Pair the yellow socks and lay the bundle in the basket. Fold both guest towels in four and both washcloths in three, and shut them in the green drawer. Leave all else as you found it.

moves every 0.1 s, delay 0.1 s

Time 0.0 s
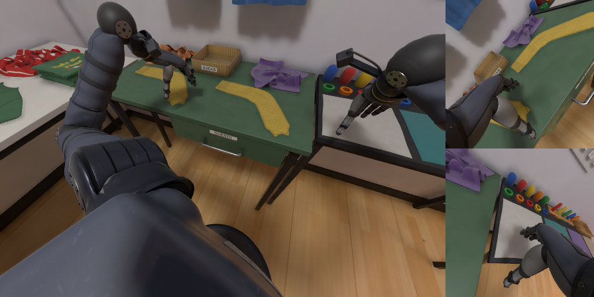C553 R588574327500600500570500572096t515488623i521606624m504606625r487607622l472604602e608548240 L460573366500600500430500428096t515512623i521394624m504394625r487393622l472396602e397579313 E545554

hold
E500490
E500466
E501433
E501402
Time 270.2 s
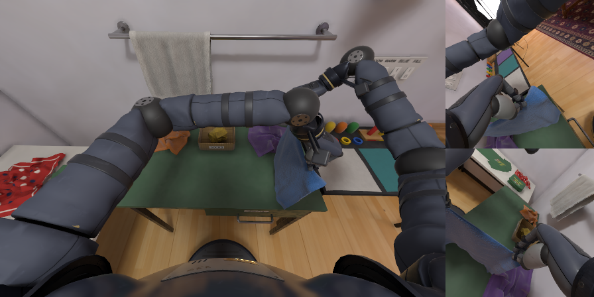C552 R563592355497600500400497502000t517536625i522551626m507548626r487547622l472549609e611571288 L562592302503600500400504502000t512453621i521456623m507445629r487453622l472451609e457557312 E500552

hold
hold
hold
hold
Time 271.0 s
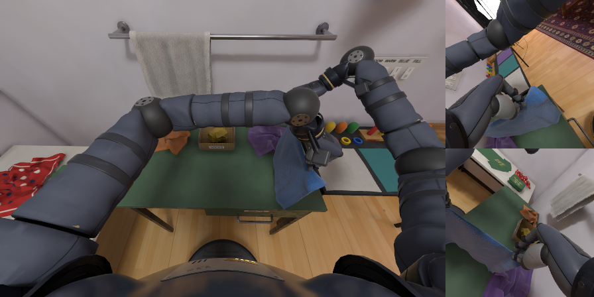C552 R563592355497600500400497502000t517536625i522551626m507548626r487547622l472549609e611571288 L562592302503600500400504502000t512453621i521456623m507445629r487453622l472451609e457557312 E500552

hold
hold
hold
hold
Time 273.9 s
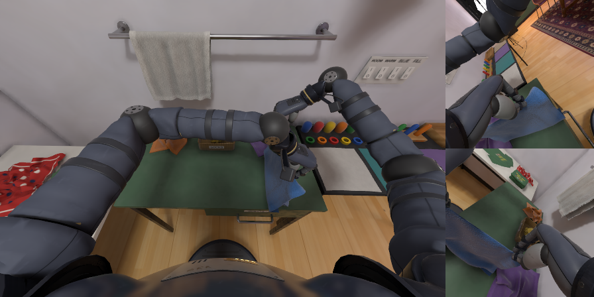C552 R553606354499600500400499502000t517536625i522551626m507548626r487547622l472549609e608578288 L552606302506600500400505502000t512453621i521456623m507445629r487453622l472451609e446564313 E500552

R483517500500500498500 L483518500499500498500
R483517501500500497500 L483518500500500498500
R482517501500499497500 L482517500500500498500
R482517500501500498500 L482516500500500497500
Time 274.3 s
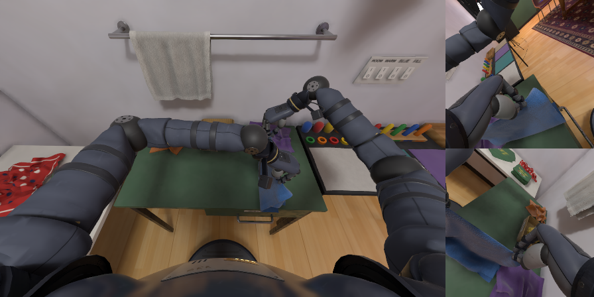C552 R546614354503600499400503502000t517536625i522550626m507548626r487547622l472549609e604581290 L545614302510600500400510501000t512453621i521456623m507445629r487453622l472451609e437570312 E500552

R482516500501500498500 L482516500500500497500e478508495
R482516500500500497500 L482516499
R482516501500500497500 L482517500500500498500
R482517501500500497500 L482517500500500497500
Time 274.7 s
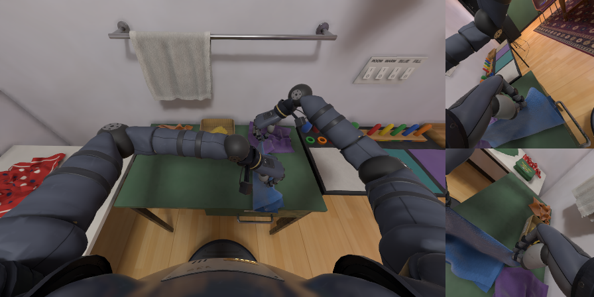C552 R538622355507600500400507501000t517536625i522550626m507548626r487547622l472549609e599585292 L537622302513599500401513501000t512453621i521456623m507445629r487453622l472451609e427575309 E500552

R481517500500500498500 L481517500499500497500
R482516500500500498500e490503505 L481516499
R483516500500500498500 L482517499500500498500
R482515501501500498500 L483517500500500497500
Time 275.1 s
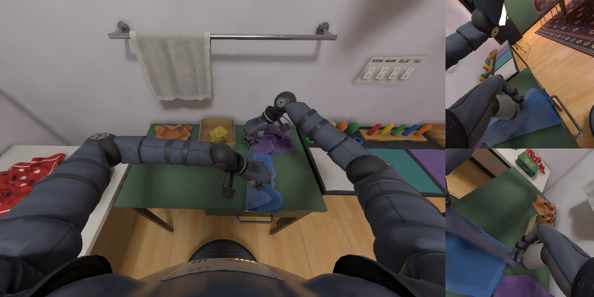C552 R530630355511599499401511501000t517536625i522550626m507548626r487547622l472549609e594587294 L529629302517599499401517501000t512453621i521456623m507445629r487453622l472451609e418579305 E500552

R482517500 L482517500500500498500
R482517500500500499500 L482516500500500498500
R483516501500500498500 L482516500500500498500
R483516501500500498500 L482517500500500498500
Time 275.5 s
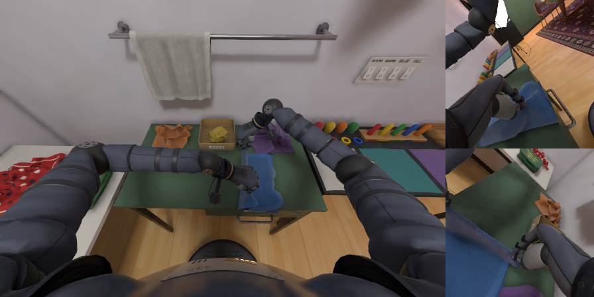C552 R521638355514599499401514501000t517536625i522550626m507548626r487547622l472549609e586590297 L520638302522598500402522501000t512453621i521456623m507445629r487453622l472451609e407583299 E500552

R482516500500500498500 L482517500500500497500
R482516500 L482516500
R482516500501500498500 L482516500499500498500
R482516500 L482517500499500498500
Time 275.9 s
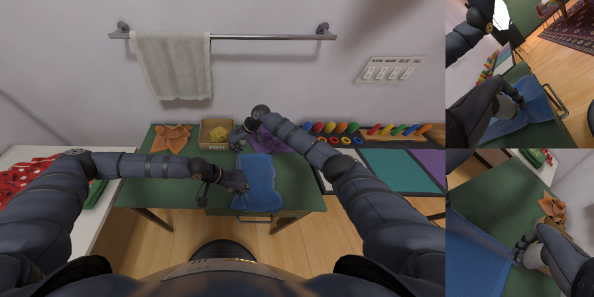C552 R514644355516599499401516501000t517536625i522550626m507548626r487547622l472549609e581592298 L513644302524597500403524501000t512453621i521456623m507445629r487453622l472451609e402584295 E500552

R482516501500500498500 L482516500500500498500
R483515501 L483515500500500498500
R485513501500500499500 L485514500500500498500
R487511500500500499500 L487512500500500498500
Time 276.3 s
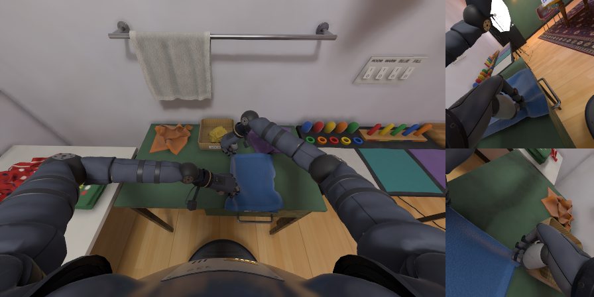C552 R506651355519598499402519501000t517536625i522550626m507548626r487547622l472549609e573594299 L505651302528596499404528501000t512453621i521456623m507445629r487452622l472451609e396584292 E500552

R489509500501500499500 L489510500
R491508500501500499500 L491508500500500499500
R493506500 L493506500e496502495
R496504500 L495505499e497501497
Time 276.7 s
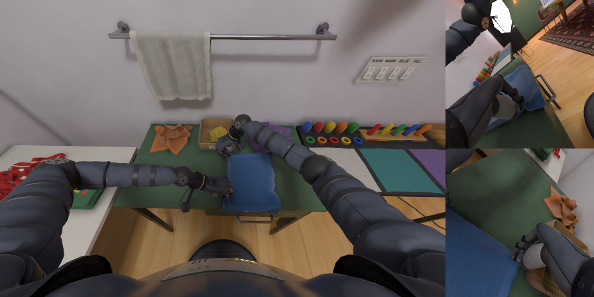C552 R501656355520598500402520501000t517536625i522550626m507548626r487547622l472549609e567596300 L500656302530595500405530501000t512453621i521456623m507445629r487452622l472451609e393585288 E500552

R498503500500500499500 L497503499e498502497
R499501500 L499501500499500499500e499501498
hold
hold
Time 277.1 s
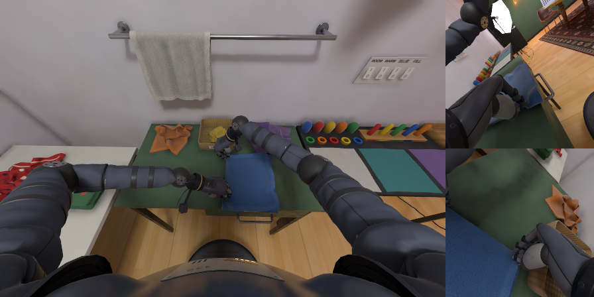C552 R500657355521598499402521501000t517536625i522550626m507548626r487547622l472549609e566596300 L499657302531595499405531501000t512453621i521456623m507445629r487452622l472451609e392586287 E500552

hold
Rt502536483 Lt507476487i498514492
R499499501t501524489i498491496m497499497r499508501l498507501 L499499499t505488494i499504498m498508494r499493501l498493501
R499498501t498499498i499514501m498515500r499520502l498518502 Lt504512501i501483503m498490497r499481501l498482502
R499498500t498480500i499524500m499525501r500527502l500526501 L498498500t503529503i502472503m498479496r500470501l499474501
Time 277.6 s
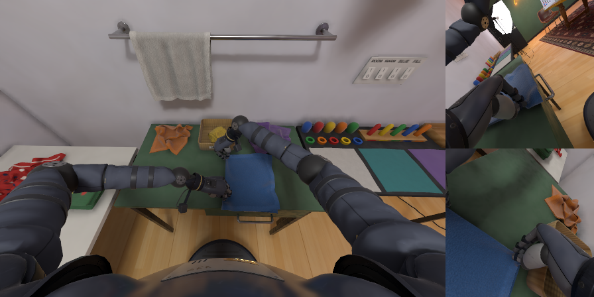C552 R500657355521598500402521501000t517538624i521552626m506550625r487551622l471553610e565596300 L499657302531595499405531501000t511453621i521455624m505444628r487449623l471447610e391586287 E500552

R499498500t498474501i500522500m499527500r500523500l502524499 Lt504530504i501469502m499477499r500479500l502476499
R499498500t499479501i500518499m499517499r501512498 L499498501t501522502i499481500m499486499r502492498l502486498
R498498500t500492500i500507499r501506498 L499498500i499490499m500495500r501496498l502493499
Rt500499500 L499498500
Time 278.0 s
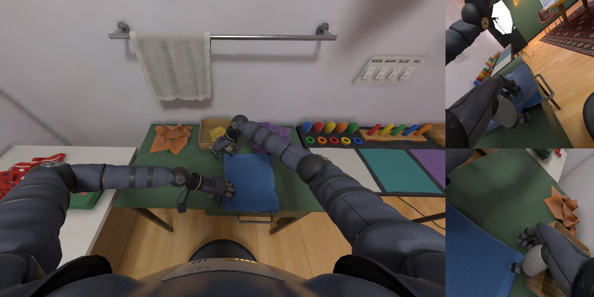C552 R499656355521598500402521502047t515515625i521577626m504577625r487577622l472580610e565595300 L498656302531595499405531501045t515483625i521424626m504422625r487425622l472421610e391585287 E500552

R499498499 L499498500i500498500r500496500
R499498499 L499498500
hold
L500500500
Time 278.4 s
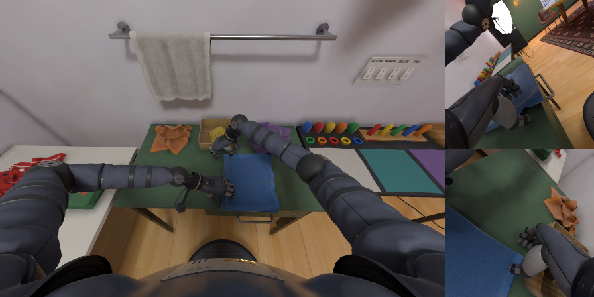C552 R499656355521598500402521502048t515515625i521578625m504578625r487579622l472581609e565595301 L498656302531595499405531501049t514485624i521422626m504422625r488421622l472419610e390585287 E500552

hold
hold
R500498500 L500498500
R500496500500500501500 L500496500501500501500
R501493499500501501500 L499493500501499501500
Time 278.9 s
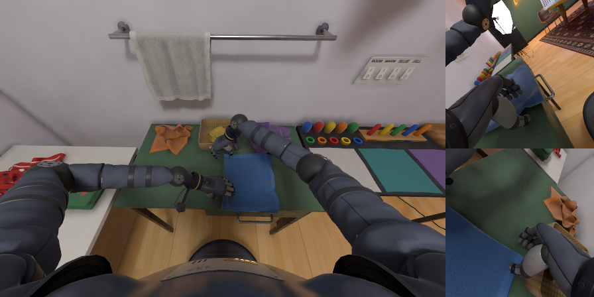C552 R499655355521598500402521501048t515515625i521578625m504578625r487579622l472581609e566595301 L498655302531595500405531501049t514485624i521422626m504422625r488421622l472419610e390584287 E500552

R502490498500502501500 L499489499500498501500
R503485498500503502500 L499485500500498501500
R502481498500503503500 L498481500500497502500
R502478498500503503500 L497478501500496502500
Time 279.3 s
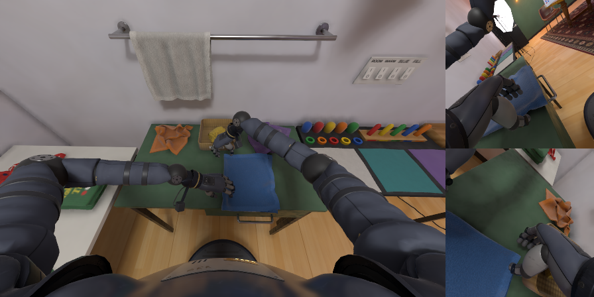C552 R499650354519598499402519505048t515515625i521578625m504578625r487579622l472581609e568595300 L497650302529596501404529499049t514485624i521422626m504422625r488421622l472419610e389580288 E500552

R502476498500504503500 L495476501500496502500
R502475498501506504500 L493475501499494502500
R502474499501508505500e516494499 L491474502499492501500
R501473499501510505500 L487473504499491499500
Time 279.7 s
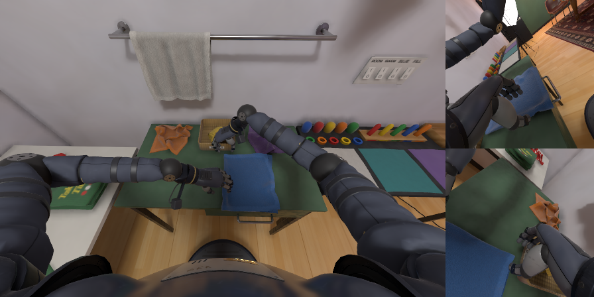C552 R500639354513599499402513513048t515515625i521578625m504578625r487579622l472581609e574593300 L494639303526596502404526490049t514485624i521422626m504422625r488421622l472419610e385576286 E500552

R500473499501511506500 L482473507499490498500
R500474500502511506500 L477474509500489498500
R501475500502511506500 L474475511500488498500
R501475499501511506500 L471476513499488498500
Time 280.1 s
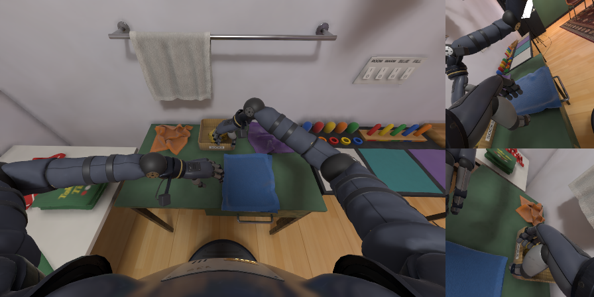C552 R500627354504600500404504529048t515515625i521578625m504578625r487579622l472581609e580591299 L485627307528596506408529475049t514485624i521422626m504422625r488421622l472419610e376571278 E500552

R501476500501512506500 L469477514499489498500
R500478500502512506500 L468478515499489499500
R500479500502511506500 L466478517499489499500
R500478499502511506500 L466478518500489498500
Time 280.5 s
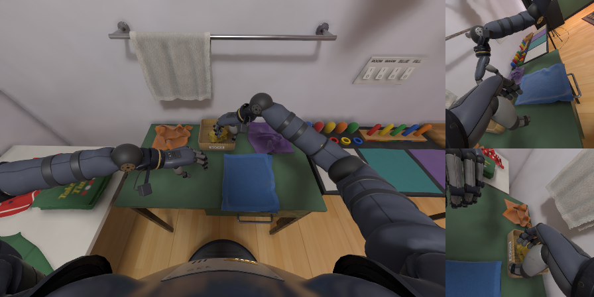C552 R500617354495600503411494546048t515515625i521578625m504578625r487579622l472581609e585591297 L471617313529595510414530458049t514485624i521422626m504422625r488421622l472419610e368564266 E500552

R500478499502512506500 L466478519500489498500
R500478499501512506500 L467478519499489499500
R500477500501511506500 L468478519499489499500
R500477500502511506500 L471477520500489498500
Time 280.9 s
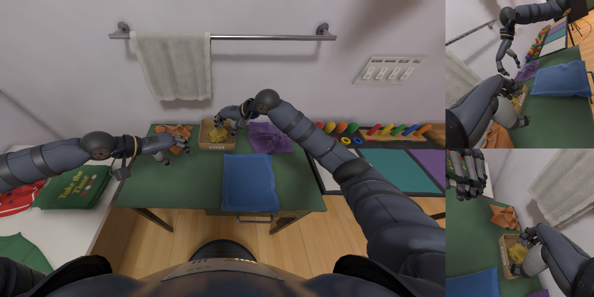C552 R499605354485599507423484562048t515515625i521578625m504578625r487579622l472581609e588591296 L455605323529594515425533443049t514485624i521422626m504422625r488421622l472419610e362556252 E500552

R500477499502511506500 L473477519499488498500
R500476499502511506500 L477475518499488498500
R500474500502511506500 L481473518500489499500
R498472500501511504500 L484472518500490499500
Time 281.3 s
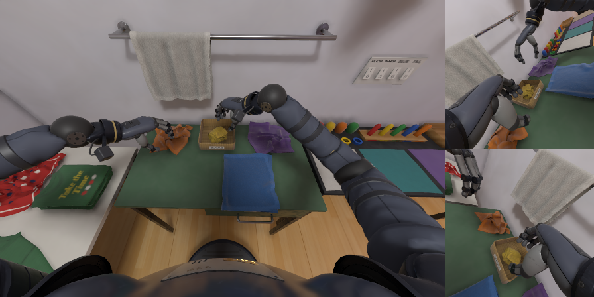C552 R499596354478597513436476573048t515515625i521578625m504578625r487579622l472581609e589591295 L445596330529594519436534431049t514485624i521422626m504422625r488421622l472419610e361554248 E500552

R497472500501509502500 L486473516499491499500
R498482500501505501500 L492483510500494499500
R499494500500502500500 L498494503
hold
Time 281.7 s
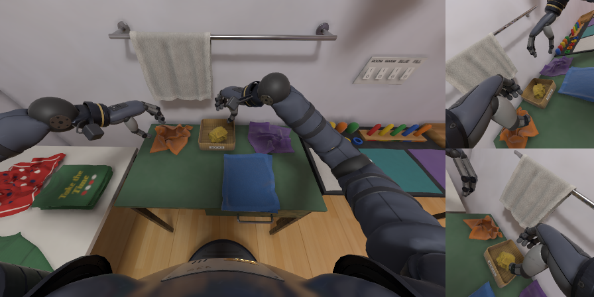C552 R498586354477596517445473579048t515515625i521578625m504578625r487579622l472581609e587588298 L440587336529593522444535424049t514485624i521422626m504422625r488421622l472419610e361552247 E500552

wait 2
R500501500
hold
R500501500
hold
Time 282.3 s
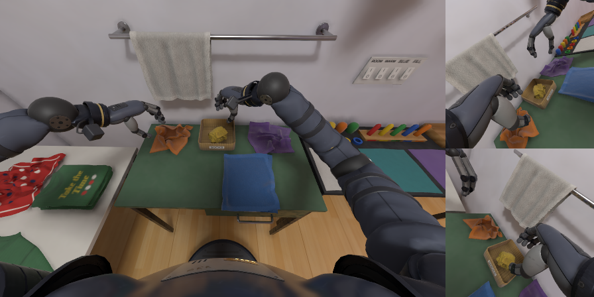C552 R498587354477596517445473579048t515515625i521578625m504578625r487579622l472581609e586588298 L440586336529593522444535425049t514485624i521422626m504422625r488421622l472419610e360552247 E500552

hold
R500500500
hold
R498492501500502500500 L497492504499498500500
R495477502500506501500 L492477511499494499500
R492466504501509502500e487481516 L488466516500491499500
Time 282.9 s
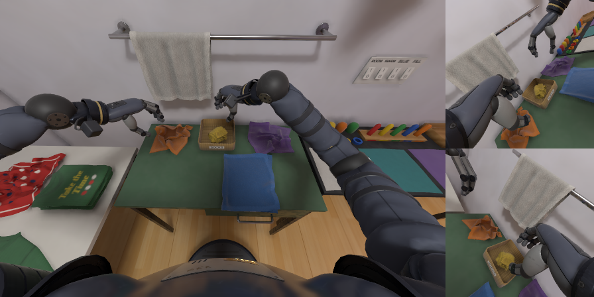C552 R498584354477596517447473580048t515515625i521578625m504578625r487579622l472581609e585588299 L439584337528593522446534423049t514485624i521422626m504422625r488421622l472419610e360552247 E500552

R490463505501510502500 L487463517500490499500
R489462506501509502500e489488511 L488462517499491499500e503490511
R488462507501509502500e477476516 L489462518499491499500e504488513
R487462508501510501500 L491463519500490499500
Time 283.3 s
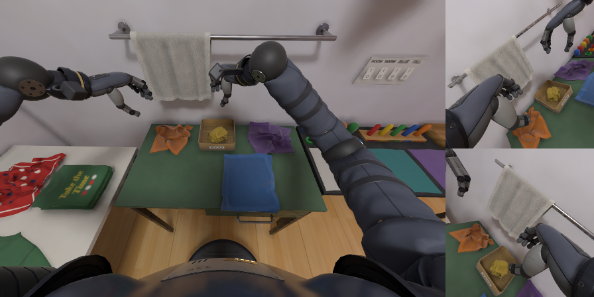C552 R493568357476595522460470587048t515515625i521578625m504578625r487579622l472581609e578580306 L433567345527593525459535416049t514485624i521422626m504422625r488421622l472419610e361550251 E500552

R487463509501510501500 L491463520500490499500
R487464510501510502500e479466512 L491463520500490499500
R487466511501509502500e486462509 L492465520500491499500
R489467511501509502500e484464507 L494468521500491499500
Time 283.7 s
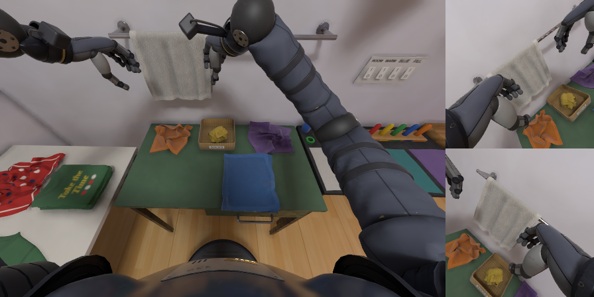C552 R487551361478594526475468591048t515515625i521578625m504578625r487579622l472581609e568565312 L429550354524593528473535410049t514485624i521422626m504422625r488421622l472419610e364545259 E500552

R490470512501510502500e484464505 L495470522500490499500
R490474513501510502500e486466503 L496474524499490499500e505494512
R491477514501509502500 L496477526499491499500e514486523
R493480517500507501500 L497480528499493500500e516486524
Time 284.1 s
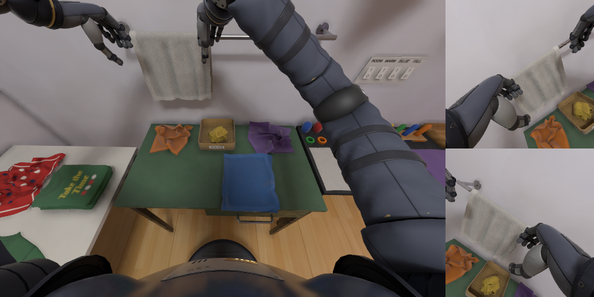C552 R483538367480593530489467594048t515515625i521578625m504578625r487579622l472581609e561550314 L427538364522592531487534407049t514485624i521422626m504422625r488421622l472419610e368540268 E500552

R494482521499505500500 L498482530498495501500e518486524
R495484525498503500500 L499485531497496500500
R496487528497503500500 L500487532498497500500
R497489529497503500500e483480495 L500489531498497501500
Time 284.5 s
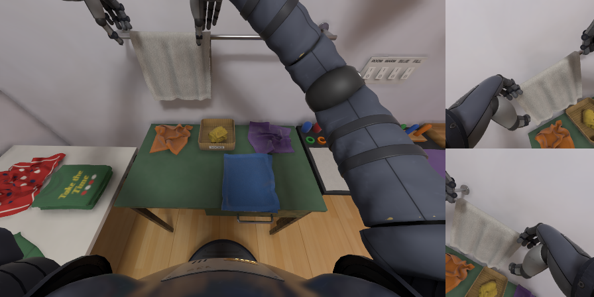C552 R480531377482594529496470595048t515515625i521578625m504578625r487579622l472581609e552541314 L426531378520594528494530405049t514485624i521422626m504422625r488421622l472419610e376533280 E500552

R497491527498502500500e486478494 L499491528498497501500
R498493524499502500500e486478494 L500492524499498500500
R498494521499502500500e486480492 L501493521499498500500
R499495518e487483493 L500495518
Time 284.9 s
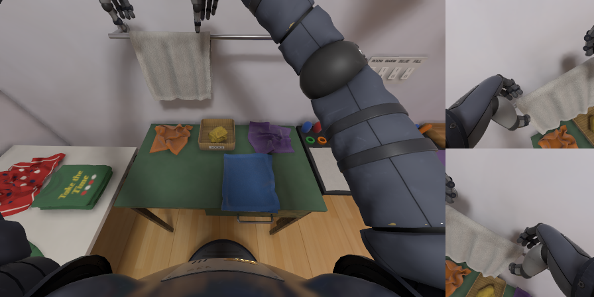C552 R479527390483595526500474597048t515515625i521578625m504578625r487579622l472581609e543528311 L425526391519595526497527404049t514485624i521422626m504422625r488421622l472419610e389528291 E500552

R499497515500501501500e487488495 L500497515500499500500
R499498511500501500500e489491495 L500498510500499500500
R500498506500501500500e493493496 L500499506
R500499502e497496498 L500499503500499500500
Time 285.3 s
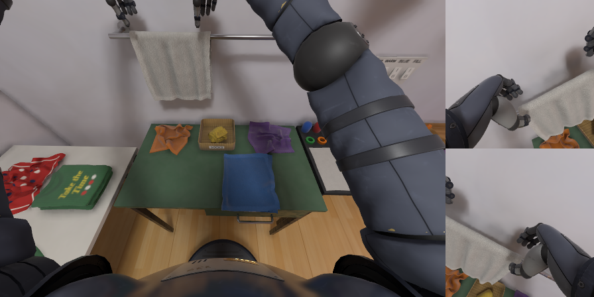C552 R478526395483595525501475597048t515515625i521578625m504578625r487579622l472581609e538524309 L425526395518595525498526403049t514485624i521422626m504422625r488421622l472419610e393526294 E500552

hold
hold
hold
hold
hold
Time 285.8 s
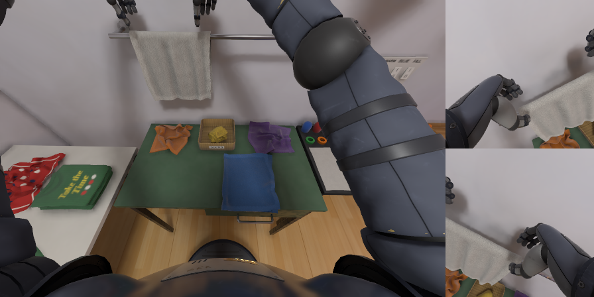C552 R478526395483595525501474597048t515515625i521578625m504578625r487579622l472581609e538523308 L425525396518595525499526403049t514485624i521422626m504422625r488421622l472419610e394526294 E500552

hold
R501499500
R501498500
hold
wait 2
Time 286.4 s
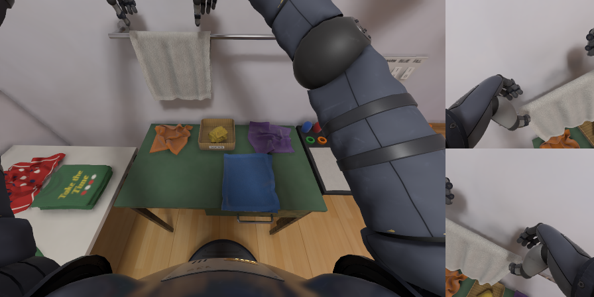C552 R479525395483595525501474597048t515515625i521578625m504578625r487579622l472581609e537523308 L425525396518595525499526403049t514485624i521422626m504422625r488421622l472419610e394526294 E500552

R500503501 L500503501
R500507502 L501506502
R500511504e505501501 L501510504
R501513505e506499502 L501513505
R501513505e506501501 L501514505
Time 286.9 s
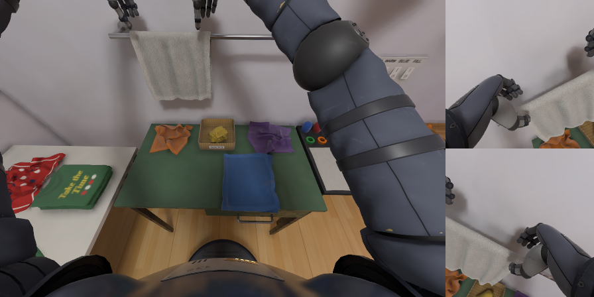C552 R479529397483595526501474597048t515515625i521578625m504578625r487579622l472581609e539524309 L425529397518595525499526403049t514485624i521422626m504422625r488421622l472419610e394528295 E500552

R500515504e505502502 L501514504
R500514504e505501501 L500515504
R500514504e505500501 L500514504
R500511502e504500501 L500512503
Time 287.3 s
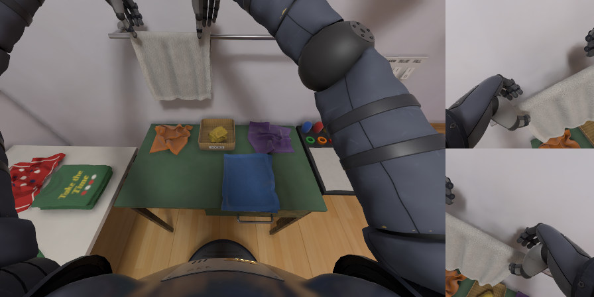C552 R479536399483595525501474597048t515515625i521578625m504578625r487579622l472581609e541524309 L426536399518595525499526403049t514485624i521422626m504422625r488421622l472419610e393531295 E500552

R500508501e502500501 L500508502
hold
hold
hold
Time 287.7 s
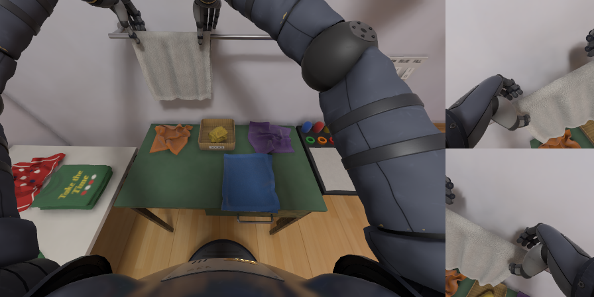C552 R478539399483595525501474597048t515515625i521578625m504578625r487579622l472581609e542524309 L426539400518595525499526403049t514485624i521422626m504422625r488421622l472419610e392532295 E500552

L500500499
hold
Rt500505499i500496500m500496500r500496500l500496500 Lt501495500i500505500m500504500r500504500l500502500
Rt500506499i500495500r500495500 Lt501494500m500505500r500505500l500503500
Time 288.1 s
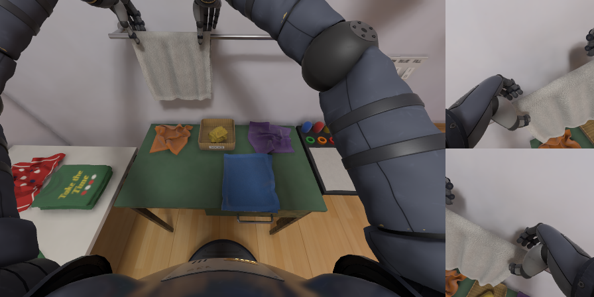C552 R479538399483595526501474597048t515515625i521578625m504578625r487579622l472580609e542524309 L425539400518595525499526403048t514485624i521422626m504422625r488421622l472419610e392532295 E500552

Rt500505500m500496500r500495500l500496500 Li500506500m500505500r500505500
Rt500504500i500495500m500496500r500495500l500495500 Lt500496500i500506500m500505500r500505500l500503500
Ri500496500m500496500r500495500 Lt500496500i500506500m500505500r500505500l500503500
Rt500503500i500496500m500496500r500495500l500495500 Lt500496500i500506500m500505500r500505500l500503500
